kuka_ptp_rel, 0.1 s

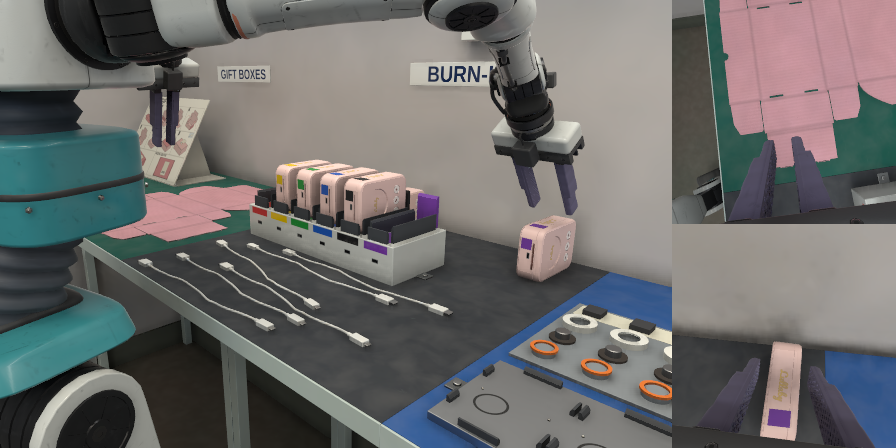R joints 104 63 -125 72 -96 39 -145, 630 -547 131, 55 -16 -82, -30 -95 -1, 57. L joints 103 38 -96 111 -92 102 -35, 444 211 214, 12 29 -95, 96 -28 4, 19. Torso joints 387. Base. Camera -327 -685 349, 82 50 -28, 52 -86 0

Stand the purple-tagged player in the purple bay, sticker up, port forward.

R: GRIP(56.8)
